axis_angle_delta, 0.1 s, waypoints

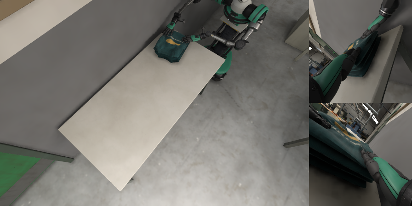R 654 -375 810, 42 12 -90, 87 23 44, 31, tips 55 104 74, 27 145 95, 5 155 99, -18 145 97, -40 123 86. L 568 -158 807, 38 -26 -89, -72 51 -47, 31, tips 56 -104 74, 27 -145 95, 4 -155 100, -18 -146 96, -40 -124 84. Base. Camera 1742 592 2248, -27 -29 -92, -75 67 0

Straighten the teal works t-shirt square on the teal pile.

right position: -0.1 -0.1 -1.4; rotation: -0.31 0.95 -0.11 1.5; gripper: 2.9; thumb: 0.1 -0.1 0.1; index: 0.0 -0.3 0.4; middle: -0.1 -0.3 0.5; ring: 0.0 -0.1 0.1; little: 0.1 -0.1 -0.1
left position: 0.0 0.1 -1.4; rotation: 0.43 0.90 0.05 1.4; gripper: 3.2; thumb: -0.2 0.0 0.1; index: 0.0 0.3 0.4; middle: 0.1 -0.4 -0.9; ring: 0.1 0.2 0.3; little: 0.0 0.2 0.1
base: 0.0 0.0 0.0
